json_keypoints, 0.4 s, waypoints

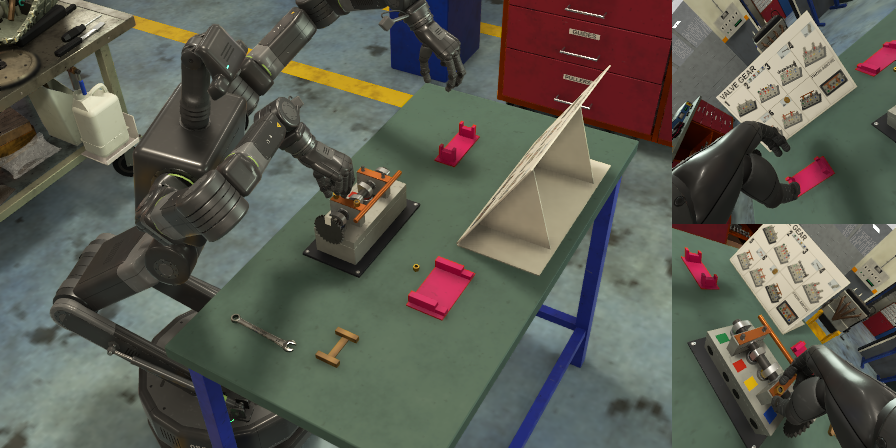R 399 -66 991, -1 -1 -100, 100 9 -1, 8, tips 15 30 124, 15 64 125, 6 43 71, -10 41 62, -22 40 56. L 568 284 1062, 0 0 -100, -93 37 0, 46, tips 14 -16 125, 24 -76 125, 6 -77 125, -10 -40 66, -21 -39 59. Camera 797 -1372 2119, -22 71 -67, 97 23 -7
{"right": {"points": [399.3, -65.2, 1110.6, 384.6, -67.2, 990.7, 412.5, -64.8, 990.5], "thumb": [14.9, 30.2, 124.3], "index": [15.5, 63.6, 124.8], "middle": [6.3, 42.8, 70.5], "ring": [-10.3, 40.8, 62.0], "little": [-22.1, 40.3, 55.9]}, "left": {"points": [568.1, 283.6, 1181.9, 537.6, 295.8, 1061.9, 598.5, 271.4, 1061.8], "thumb": [14.5, -16.1, 124.8], "index": [23.9, -76.4, 125.1], "middle": [6.0, -77.1, 124.9], "ring": [-10.1, -39.9, 66.3], "little": [-21.0, -39.1, 59.3]}}

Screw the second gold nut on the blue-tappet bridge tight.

{"right": {"points": [400.2, -65.4, 1110.0, 390.6, -76.9, 990.1, 407.7, -54.0, 989.9], "thumb": [15.3, 30.0, 124.3], "index": [15.6, 64.1, 125.8], "middle": [6.3, 42.8, 72.5], "ring": [-10.3, 41.0, 64.6], "little": [-22.0, 40.2, 58.2]}, "left": {"points": [567.8, 283.2, 1182.3, 537.1, 295.6, 1062.3, 598.5, 271.0, 1062.3], "thumb": [14.6, -15.8, 124.0], "index": [24.0, -76.5, 125.1], "middle": [5.9, -77.2, 124.9], "ring": [-10.2, -40.1, 65.6], "little": [-20.6, -39.1, 59.5]}}
